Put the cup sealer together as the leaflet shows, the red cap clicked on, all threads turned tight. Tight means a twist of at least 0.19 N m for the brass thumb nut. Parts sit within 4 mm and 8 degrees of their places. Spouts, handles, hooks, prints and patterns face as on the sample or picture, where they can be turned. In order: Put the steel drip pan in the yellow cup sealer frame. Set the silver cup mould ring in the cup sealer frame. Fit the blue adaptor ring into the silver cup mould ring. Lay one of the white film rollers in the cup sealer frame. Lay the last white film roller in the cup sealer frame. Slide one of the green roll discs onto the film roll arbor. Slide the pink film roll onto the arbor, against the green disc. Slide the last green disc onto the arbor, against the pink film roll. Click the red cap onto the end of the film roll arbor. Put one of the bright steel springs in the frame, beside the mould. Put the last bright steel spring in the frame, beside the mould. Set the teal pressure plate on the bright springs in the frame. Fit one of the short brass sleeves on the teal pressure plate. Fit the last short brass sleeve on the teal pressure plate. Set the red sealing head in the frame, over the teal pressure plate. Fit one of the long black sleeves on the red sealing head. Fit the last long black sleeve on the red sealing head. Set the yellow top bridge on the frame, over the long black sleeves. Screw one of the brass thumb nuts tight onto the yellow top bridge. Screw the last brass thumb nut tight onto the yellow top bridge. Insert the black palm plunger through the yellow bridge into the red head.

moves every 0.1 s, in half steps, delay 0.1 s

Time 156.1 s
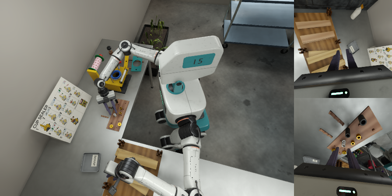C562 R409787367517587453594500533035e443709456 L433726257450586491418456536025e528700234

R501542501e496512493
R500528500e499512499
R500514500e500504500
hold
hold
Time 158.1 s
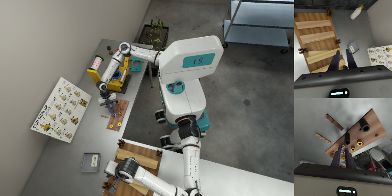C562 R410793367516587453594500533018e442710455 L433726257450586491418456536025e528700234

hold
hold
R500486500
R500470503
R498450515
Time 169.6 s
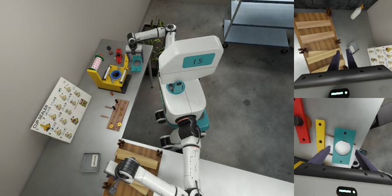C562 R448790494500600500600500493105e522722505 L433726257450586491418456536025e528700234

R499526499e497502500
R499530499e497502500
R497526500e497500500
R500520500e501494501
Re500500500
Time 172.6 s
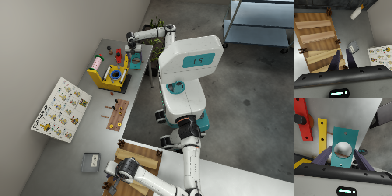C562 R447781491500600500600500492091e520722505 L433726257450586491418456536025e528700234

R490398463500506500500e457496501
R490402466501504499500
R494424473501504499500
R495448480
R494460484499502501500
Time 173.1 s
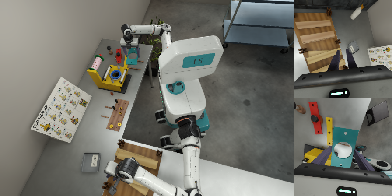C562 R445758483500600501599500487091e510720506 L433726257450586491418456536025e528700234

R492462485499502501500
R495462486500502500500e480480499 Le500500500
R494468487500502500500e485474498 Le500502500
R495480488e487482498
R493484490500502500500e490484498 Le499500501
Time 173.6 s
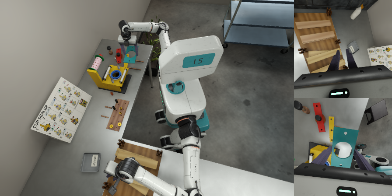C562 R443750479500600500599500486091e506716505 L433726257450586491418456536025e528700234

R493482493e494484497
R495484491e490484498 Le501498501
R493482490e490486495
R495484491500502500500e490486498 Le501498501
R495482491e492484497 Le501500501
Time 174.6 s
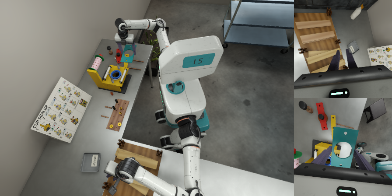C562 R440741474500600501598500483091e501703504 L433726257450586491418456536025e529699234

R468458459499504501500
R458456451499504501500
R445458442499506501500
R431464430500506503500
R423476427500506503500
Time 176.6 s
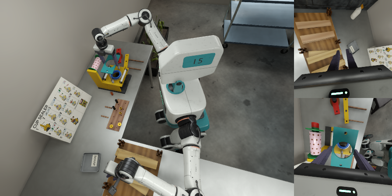C562 R410734445500600501597501474091e479667476 L433726257450586491418456536025e529699234

R501522501
R501522501
R500522500
R500524500
R500534500
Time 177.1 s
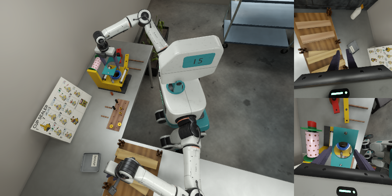C562 R410740445500600500597500475091e478669478 L433726257450586491418456536025e529699234

R500548500499500501500
R500562500
R500566500
R500558500
R500546500
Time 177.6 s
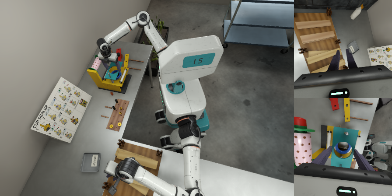C562 R410755445500600500597500474091e476673480 L433726257450586491418456536025e529699234

R500532500
R500518500
R500508500
R500502500
hold
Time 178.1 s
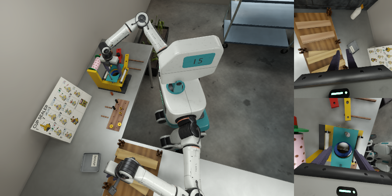C562 R410762445500600500597500474091e474675480 L433726257450586491418456536025e529699234

hold
hold
hold
R500500500500500500511
hold
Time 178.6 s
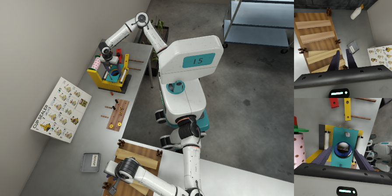C562 R410762445500600500597500474091e474675480 L433726257450586491418456536025e529699234

hold
hold
hold
hold
hold
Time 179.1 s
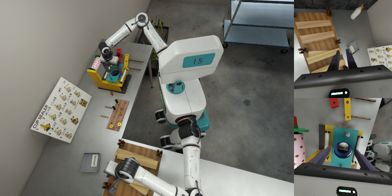C562 R410762445500600500597500474102e474675480 L433726257450586491418456536025e529699234

hold
hold
hold
hold
R500488500 L508500509500504497500
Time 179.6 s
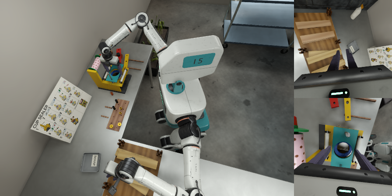C562 R410762445500600500597500474102e474675480 L433726257450586491418456536025e529699234

R499472499 L518502519499510493503
R496450498500496506500e515492505 L530502535498518489500
R493432498499490511500e525490510 L540502550496524484505
R490430501501484518500e532490514 L548500559497526481500
R486434499503480524500e536492519 L550502557495526480507
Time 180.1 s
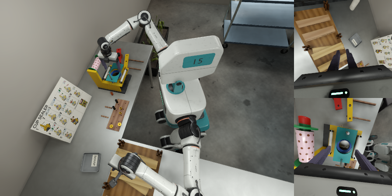C562 R409748445492600499598508481102e480673482 L442726267460591497421467551030e528697235

R483440496503480527500 L548504556495528480500
R482444498502478528500 L546502553497526481500
R482444498500478527500 L536502540498520486500
R483444496500478527500 L523500525499512490500
R485444495502478528500 L511502512
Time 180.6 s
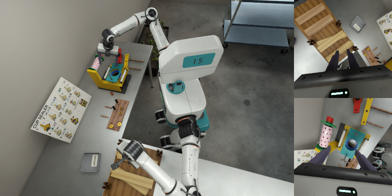C562 R405733445468595497595532500102e488673487 L453727279472596500429479567032e525694236

R485446495502480526500
R486456497500482521500 L500500500
R490468498501488516500
R496484498501494507500
hold
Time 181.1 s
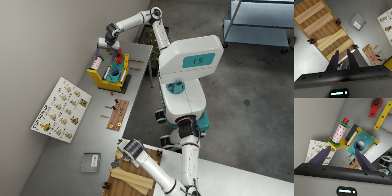C562 R401721444451587492586550515102e494677492 L454727279474596501429480568032e524694236

hold
hold
hold
hold
B500500496
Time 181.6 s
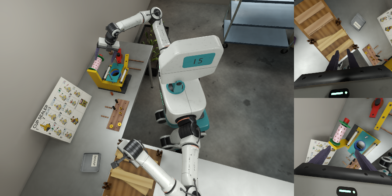C562 R401721444451587492585550515102e494677492 L453727279474596501429480568032e524694236

B500500490
B500500482
B500500475
R500500503 L499500501 B500500467
L499500501500502500500 B500500461
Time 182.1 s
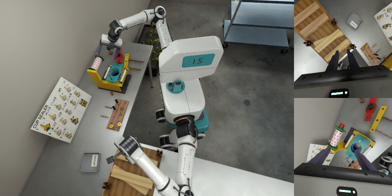C562 R406721452451587495586550510102e500677494 L448727285474596502434480572032e517694237

R501500501 B500500455
B500500449
R501500501 B500500443
L500500503 B500500437
B500500433
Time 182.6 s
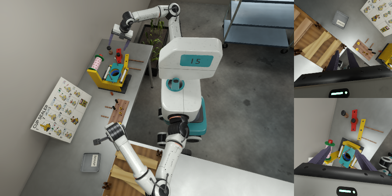C562 R427721479451587506586550491102e530678500 L431727307475596508452480585032e487693245

B500500429
B500500426
B500500423
R501500501 B500500420
B500500418
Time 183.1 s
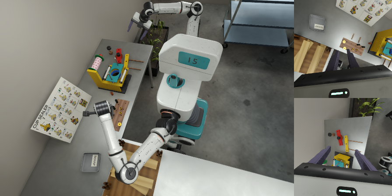C562 R463721507454587519580550466102e567678497 L417727340478597515478480596032e453693265

B500500418
B500500418
B500500418
B500500419
B500500421
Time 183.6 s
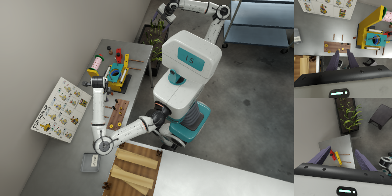C562 R504721522462587532567550445102e598678485 L413727376484597520506480598032e429693290

B500500424
B500500427
B500500430
B500500434
B500500439
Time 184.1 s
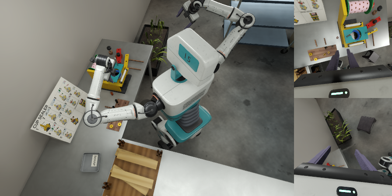C562 R552721525473587542547550427102e633678458 L421727413491597524536480591032e408693331

R499500499 B500500444
R497500500 B500500450
B500500456
L499500499 B500500463
B500500470
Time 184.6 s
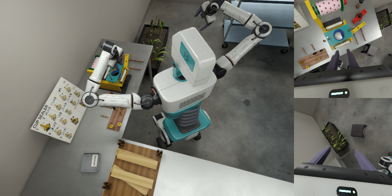C562 R580721520481587546533550420102e647678439 L431727434495597526552480583032e403693356

B500500477
B500500484
R497500500 L499500499 B500500491
B503500497
B511500500
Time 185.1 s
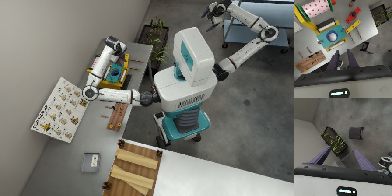C562 R588721518484587547529550418102e650677434 L434727440496596526556480580032e402694363

B524500501
R498502504500500500500 B538500500
B549500500
B556500500
B560500501
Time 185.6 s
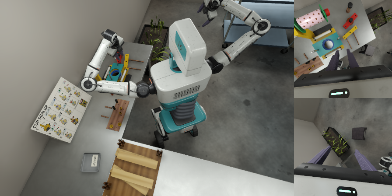C562 R580721538484587547529550418102e643677454 L427727460496596526556480580032e395694383

B560500501
B558500501
B552500500
B544500500
B533500500
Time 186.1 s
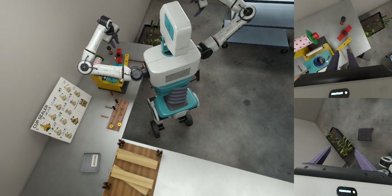C562 R570721567484587547529550418102e633677483 L416727489497597526556480581032e385694411

B520500500
B507500501
B500500506
B498500515
B499500525
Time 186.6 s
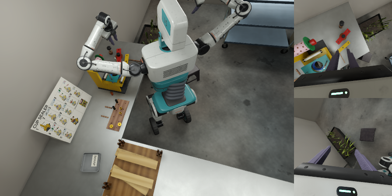C562 R566721572483587547530550419102e631677489 L414727492496596526555480581032e384694416

L497500500500498500500 B501500535
R499500501 B501500544
B501500552
R497500500 B500500558
B500500565
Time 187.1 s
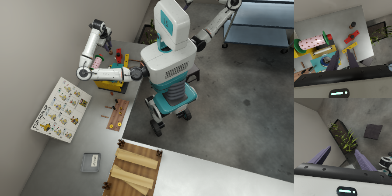C562 R538721579475587543544550425102e616677509 L403727471491596525538480590032e388694390

L500500497 B500500570
B500500574
B500500577
B500500579
B500500579
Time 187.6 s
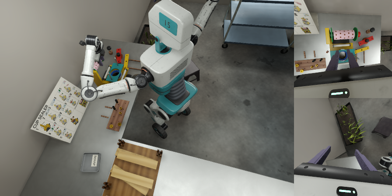C562 R493721578464587534564550441102e588677533 L395727436484596521511480597032e403694354

B500500578
B500500576
B500500572
B500500567
B500500562
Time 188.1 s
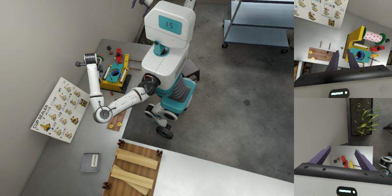C562 R451721564456587522578550461102e555677548 L397727401479596516483480597032e428694324

B500500555
L499500501 B500500547
B500500539
R501500501 B500500530
L501500501 B500500520
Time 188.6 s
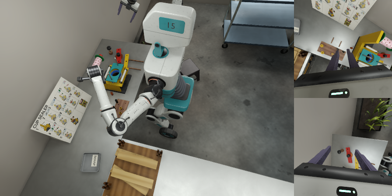C562 R430721552453587515583550475102e536677552 L402727381477596513468480593032e444694312

R501500501 B500500509
R501500501 L500500503
hold
hold
hold
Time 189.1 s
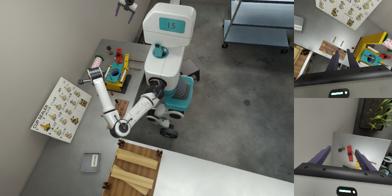C562 R427721550452587514584550477102e532677553 L403727379476596512466480592032e448694309

hold
hold
hold
hold
L503510500499502499500
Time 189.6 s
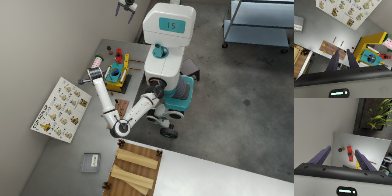C562 R427721550452587514583550477102e532677553 L403727379476596512465480592032e448694309

L507524502497504497500
L514544503496508496500
L518564505496512493500
L522582504495516491500
L525592504493518490500
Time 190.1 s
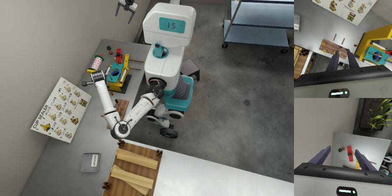C562 R427721550452587514583550477102e532677553 L407739380482598510472485595032e448697308

L528594507492518488500
L528594507492518488500e491516502
L527594505492518488500e490512504
L527592505493520490500e487516506
L527592505493518490500e483516511
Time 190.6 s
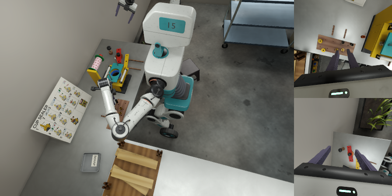C562 R427721550452587514583550477102e532677553 L414765381494600504488495599032e446702308

L524586505492516491500
L518574505495512494500
L511560503497508497500
L506544500
L500528500
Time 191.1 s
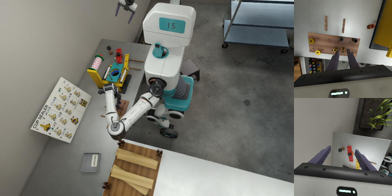C562 R427721550452587514583550477102e532677553 L419787382500600499500501600032e441707311

L499514499
hold
hold
hold
L499508501
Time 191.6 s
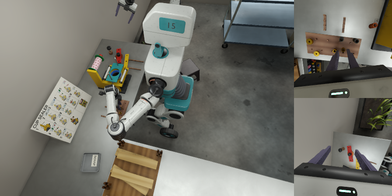C562 R427721550452587514583550477102e532677553 L419788382500600500500500600032e441708311

L499522501501500499500
L499534501
L500538500
L500532503
L501522501
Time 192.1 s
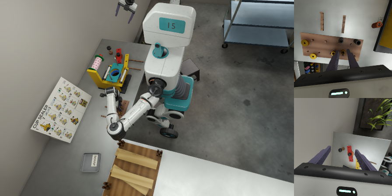C562 R427721550452587514583550477102e532677553 L419796382500600500500500600032e439711312

L500512500
hold
hold
L500498500501500501468
hold
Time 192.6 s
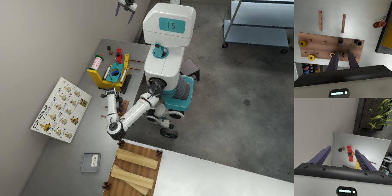C562 R427721550452587514584550477102e532677553 L419798382500600501500499600032e439711312

hold
hold
hold
hold
hold
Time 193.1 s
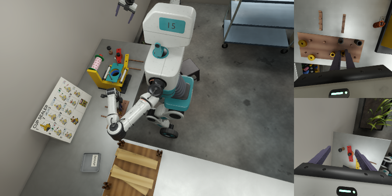C562 R427721550452587514583550477102e532677553 L419798382500600501499499600017e439711312

hold
hold
hold
hold
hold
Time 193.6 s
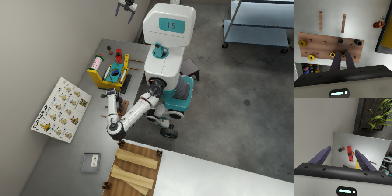C562 R427721550452587514583550477102e532677553 L419798382500600501499499600017e439711312

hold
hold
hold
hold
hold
